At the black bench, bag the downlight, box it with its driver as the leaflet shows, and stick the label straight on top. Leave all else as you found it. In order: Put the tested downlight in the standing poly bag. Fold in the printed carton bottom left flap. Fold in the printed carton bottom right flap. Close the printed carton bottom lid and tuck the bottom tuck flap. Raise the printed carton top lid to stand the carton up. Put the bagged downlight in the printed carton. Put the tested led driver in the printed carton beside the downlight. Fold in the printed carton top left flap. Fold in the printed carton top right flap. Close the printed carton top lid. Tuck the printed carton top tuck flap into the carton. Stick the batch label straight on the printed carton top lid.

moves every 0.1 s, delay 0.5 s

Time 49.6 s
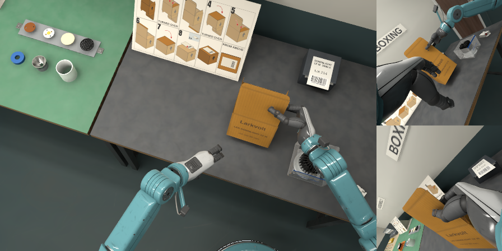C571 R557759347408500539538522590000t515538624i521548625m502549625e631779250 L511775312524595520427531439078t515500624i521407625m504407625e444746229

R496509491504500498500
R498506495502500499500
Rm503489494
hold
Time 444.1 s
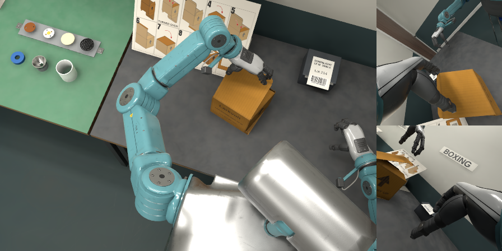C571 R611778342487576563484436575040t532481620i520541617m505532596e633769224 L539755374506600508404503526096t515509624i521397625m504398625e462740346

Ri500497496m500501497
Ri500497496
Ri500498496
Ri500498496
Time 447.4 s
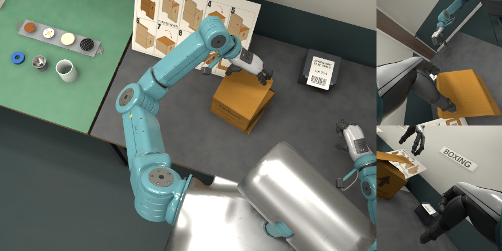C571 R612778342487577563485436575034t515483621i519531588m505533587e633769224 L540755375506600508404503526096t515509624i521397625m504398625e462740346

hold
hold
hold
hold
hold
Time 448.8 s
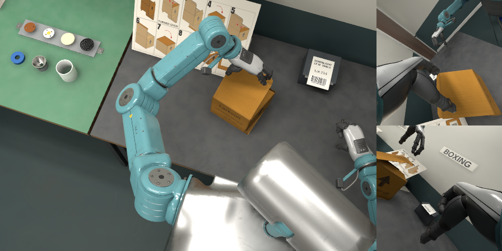C571 R612778342487577563485436575034t515483621i519531588m505533587e633769224 L540755375506600508404503526096t515509624i521397625m504398625e462740346

hold
hold
hold
hold
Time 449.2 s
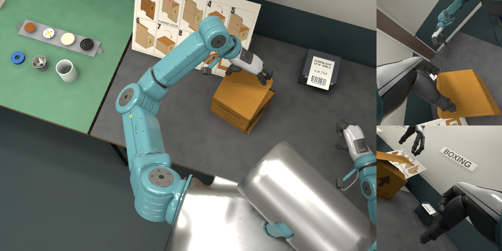C571 R612778342487577563485436575034t515483621i519531588m505533587e633769224 L540755375506600508404503526096t515509624i521397625m504398625e462740346

hold
hold
hold
hold
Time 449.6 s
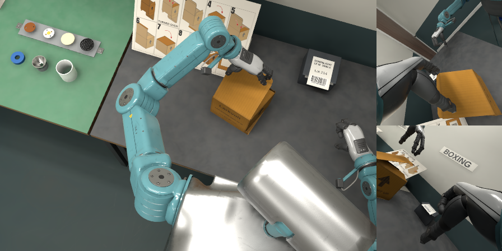C571 R612778342487577563485436575034t515483621i519531588m505533587e633769224 L540755375506600508404503526096t515509624i521397625m504398625e462740346

hold
hold
hold
hold
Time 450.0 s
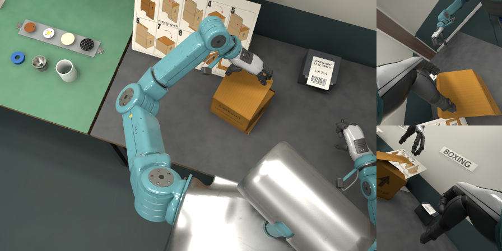C571 R612778342487577563485436575034t515483621i519531588m505533587e633769224 L540755375506600508404503526096t515509624i521397625m504398625e462740346

hold
hold
hold
hold
hold
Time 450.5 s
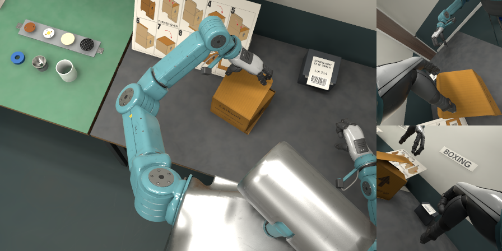C571 R612778342487577563485436575034t515483621i519531588m505533587e633769224 L540755375506600508404503526096t515509624i521397625m504398625e462740346

hold
hold
hold
hold
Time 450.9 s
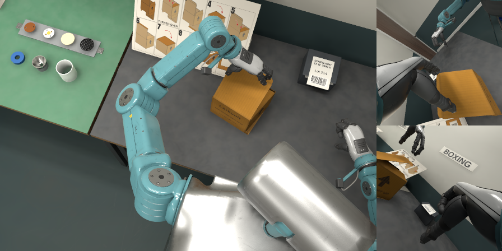C571 R612778342487577563485436575034t515483621i519531588m505533587e633769224 L540755375506600508404503526096t515509624i521397625m504398625e462740346

hold
hold
hold
hold
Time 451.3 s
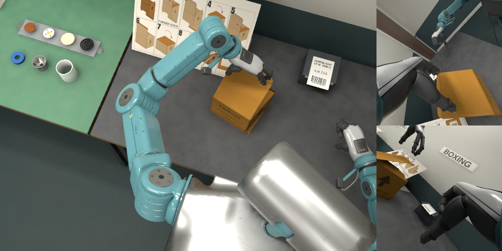C571 R612778342487577563485436575034t515483621i519531588m505533587e633769224 L540755375506600508404503526096t515509624i521397625m504398625e462740346

hold
hold
hold
hold
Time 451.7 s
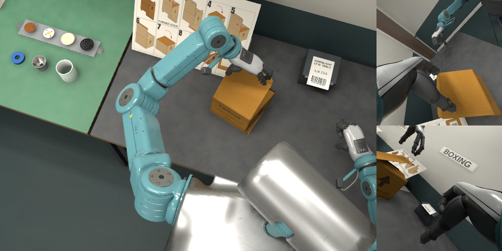C571 R612778342487577563485436575034t515483621i519531588m505533587e633769224 L540755375506600508404503526096t515509624i521397625m504398625e462740346

hold
hold
hold
hold
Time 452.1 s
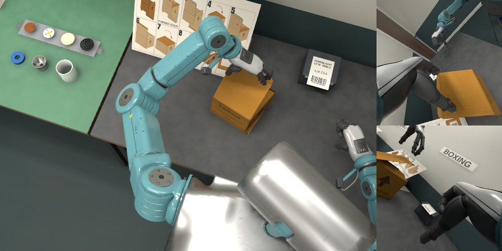C571 R612778342487577563485436575034t515483621i519531588m505533587e633769224 L540755375506600508404503526096t515509624i521397625m504398625e462740346

hold
hold
hold
hold
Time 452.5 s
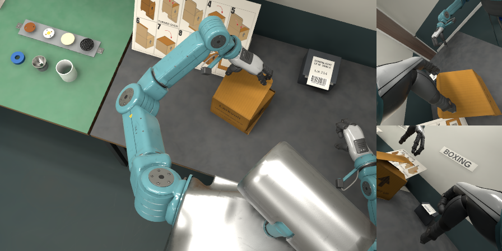C571 R612778342487577563485436575034t515483621i519531588m505533587e633769224 L540755375506600508404503526096t515509624i521397625m504398625e462740346

hold
hold
hold
hold
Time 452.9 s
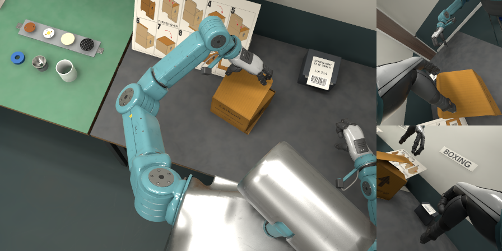C571 R612778342487577563485436575034t515483621i519531588m505533587e633769224 L540755375506600508404503526096t515509624i521397625m504398625e462740346

hold
hold
hold
hold
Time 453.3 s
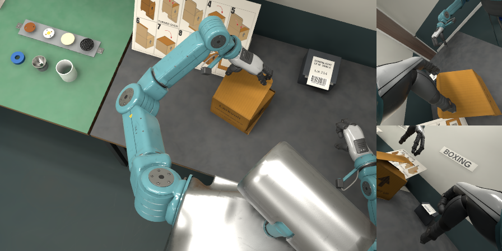C571 R612778342487577563485436575034t515483621i519531588m505533587e633769224 L540755375506600508404503526096t515509624i521397625m504398625e462740346

hold
hold
hold
hold
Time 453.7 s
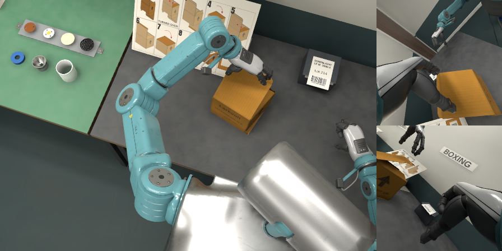C571 R612778342487577563485436575034t515483621i519531588m505533587e633769224 L540755375506600508404503526096t515509624i521397625m504398625e462740346

hold
hold
hold
hold
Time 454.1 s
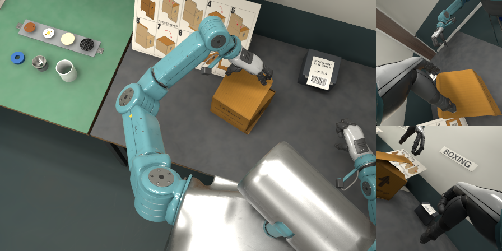C571 R612778342487577563485436575034t515483621i519531588m505533587e633769224 L540755375506600508404503526096t515509624i521397625m504398625e462740346

hold
hold
hold
hold
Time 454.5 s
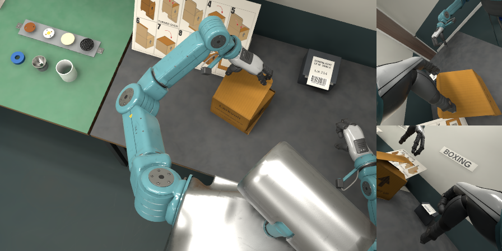C571 R612778342487577563485436575034t515483621i519531588m505533587e633769224 L540755375506600508404503526096t515509624i521397625m504398625e462740346

hold
hold
hold
hold
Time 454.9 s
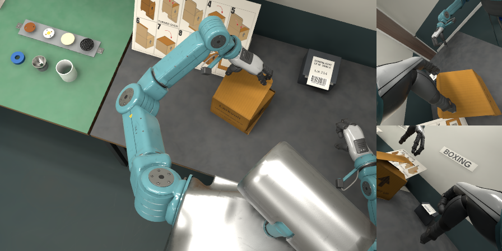C571 R612778342487577563485436575034t515483621i519531588m505533587e633769224 L540755375506600508404503526096t515509624i521397625m504398625e462740346

hold
hold
hold
L497512496
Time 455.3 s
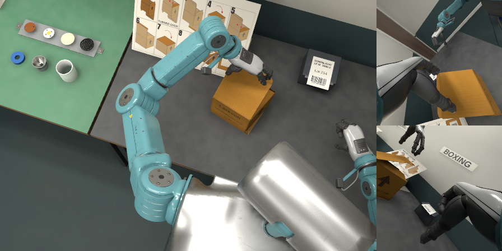C571 R612778342487577563485436575034t515483621i519531588m505533587e633769224 L540755375506600508404503526096t515509624i521397625m504398625e462740346

L495525492
L494531490
L495530491
L498527496
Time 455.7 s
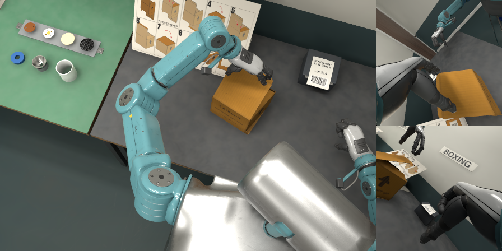C571 R612778342487577563485436575034t515483621i519531588m505533587e633769224 L540755375506600508404503526096t515509624i521397625m504398625e462740346

L501524501
L504522505
L504521506
L504519505
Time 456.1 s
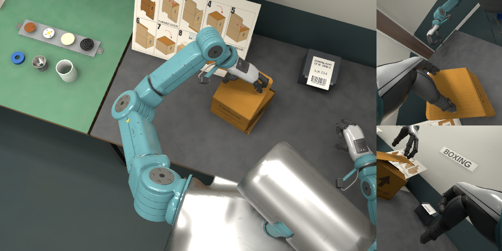C571 R612778342487577563485436575034t515483621i519531588m505533587e633769224 L538767371506600508404503526096t515509624i521397625m504398625e457746341

L503517504
L502513503
L501510502
L500506501
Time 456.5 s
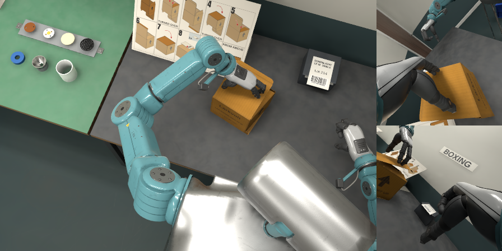C571 R612778342487577563485436575034t515483621i519531588m505533587e633769224 L539776373506600508404504526096t515509624i521397625m504398625e458749339

hold
hold
hold
hold
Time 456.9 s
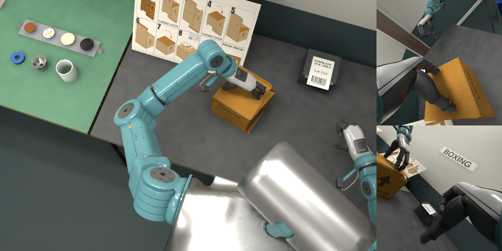C571 R612778342487577563485436575034t515483621i519531588m505533587e633769224 L540782374506600508404503527096t515509624i521397625m504398625e459751338

hold
L499500500
hold
hold
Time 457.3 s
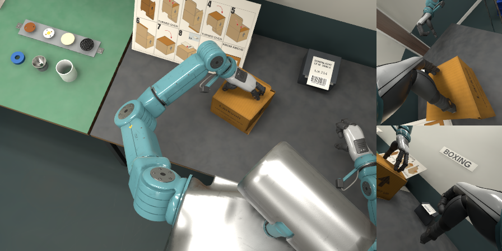C571 R612778342487577563485436575034t515483621i519531588m505533587e633769224 L540783374506600508404503526096t515509624i521397625m504398625e459751338

Lt501500500
hold
Lt501499499
hold
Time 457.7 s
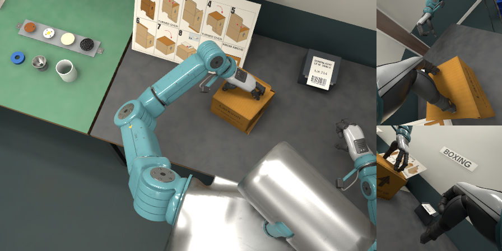C571 R612778342487577563485436575034t515483621i519531588m505533587e633769224 L539783374506600508404503526096t515509624i521397625m504398625e459751338

Lt501497500
Lt501495501
Lt501495502
hold
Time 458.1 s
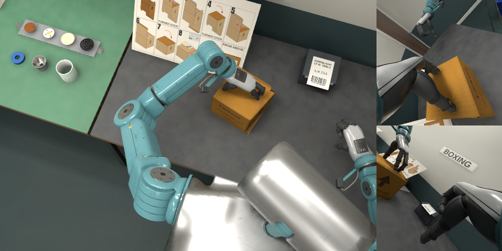C571 R612778342487577563485436575034t515483621i519531588m505533587e633769224 L539783374506600508404503526096t515508624i521397625m504398625e459751338

hold
hold
Lt500499500
hold
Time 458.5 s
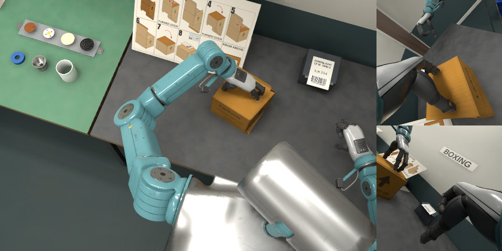C571 R612778342487577563485436575034t515483621i519531588m505533587e633769224 L539783374505600508404503526093t516506624i521397625m504398625e459751338

hold
hold
hold
hold
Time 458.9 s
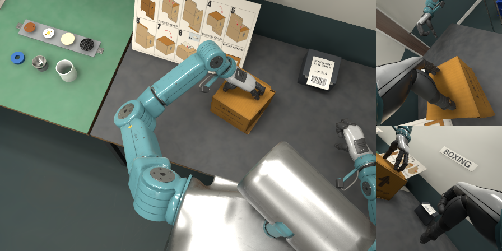C571 R612778342487577563485436575034t515483621i519531588m505533587e633769224 L539783374505600508404503526092t516505624i521397625m504398625e459751338

hold
hold
hold
hold
